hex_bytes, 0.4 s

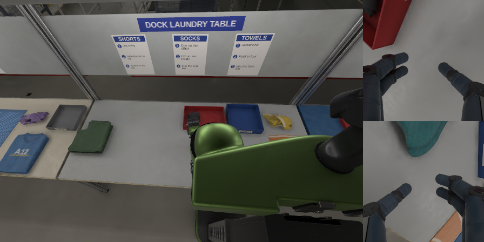R 301 1153 347, 24 82 52, 35 -57 74, 37, tips 0 -28 145, 12 27 146, -12 27 146. L 25 1154 611, -17 91 37, 39 41 -82, 47, tips 0 32 146, 12 -31 147, -12 -32 146. Base. Camera 1248, -4 83 55, 100 5 0

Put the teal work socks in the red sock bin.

5C79AC8029916E79F2B47800800800800800800800800800800800800800800800A09800800800800800800800800800800800800
